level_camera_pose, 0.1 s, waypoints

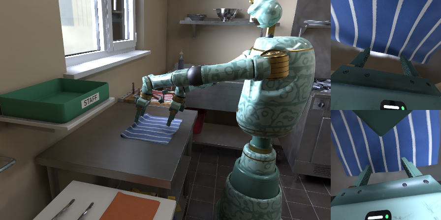R 41 487 1183, -28 96 7, 24 0 97, 84. L -132 487 1226, -28 96 8, -24 1 -97, 84. Base. Camera 1413, 1 34 94, 100 -3 0
R510622546472596507524500597084 L467622557472596508476501403084 B500500500

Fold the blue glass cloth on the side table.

R510630546472596507524500597084 L467630557472596508476501403084
